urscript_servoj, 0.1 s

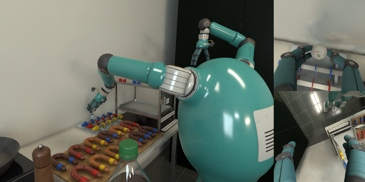R joints 123 91 -66 115 127 -111 -30, 330 -278 402, 0 0 -100, 0 100 0, 126, tips 0 -75 146, 12 74 147, -12 74 147. L joints 106 54 -114 74 -110 51 -1, 688 327 90, 51 30 -81, 50 -87 -1, 37, tips 0 27 145, 12 -26 146, -12 -27 146. Torso joints 461. Base. Camera -476 757 504, 81 -54 -23, -55 -83 1
servoj([2.1449, 1.5946, -1.1539, 2.0107, 2.2195, -1.9335, -0.5263]) # right
rq_move(0) # right
set_thumb([0.000, -0.075, 0.146]) # right
set_index([0.012, 0.074, 0.147]) # right
set_middle([-0.012, 0.074, 0.147]) # right
servoj([1.8527, 0.9360, -1.9904, 1.2994, -1.9176, 0.8833, -0.0207]) # left
rq_move(181) # left
set_thumb([0.000, 0.027, 0.145]) # left
set_index([0.012, -0.026, 0.146]) # left
set_middle([-0.012, -0.027, 0.146]) # left
set_torso([0.461])
set_base([0.000, 0.000, 0.0000])

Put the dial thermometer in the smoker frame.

servoj([1.8707, 0.9493, -1.9841, 1.3113, -1.9052, 0.8984, -0.0356]) # left
rq_move(211) # left
set_thumb([0.000, 0.016, 0.142]) # left
set_index([0.012, -0.018, 0.144]) # left
set_middle([-0.012, -0.017, 0.144]) # left
